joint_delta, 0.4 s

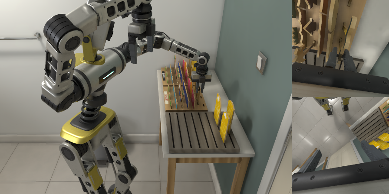R joints 155 11 -102 84 -27 100 -109, 279 1 558, 0 0 -100, 0 100 0, 110. L joints 35 87 -51 83 89 -74 -66, 353 562 124, 0 0 -100, 88 47 0, 19. Torso joints 458. Base. Camera 711 -759 927, -41 74 -54, 88 48 -1

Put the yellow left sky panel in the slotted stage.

R499500500499500500500500 L567473558533466375551500 B500500500
